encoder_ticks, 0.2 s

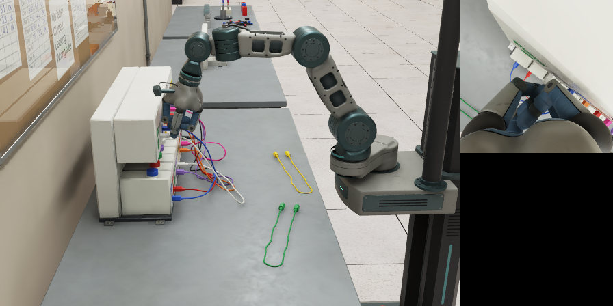R joints -49 47 22 74 8 66 92, 663 123 220, 29 -4 -95, -12 -99 1, 0, tips 0 8 148, -23 0 93, 0 23 158, 16 0 121. Torso joints 574. Base. Camera 565 1698 789, -3 -93 -37, -100 4 -1
1485,2585,2300,2894,2134,2803,3092,0,0,8,148,-23,0,93,0,23,158,16,0,121,574,0,0,2048

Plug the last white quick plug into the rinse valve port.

1482,2590,2291,2908,2132,2791,3056,0,0,14,145,-24,0,98,0,7,149,24,0,106,574,0,0,2048
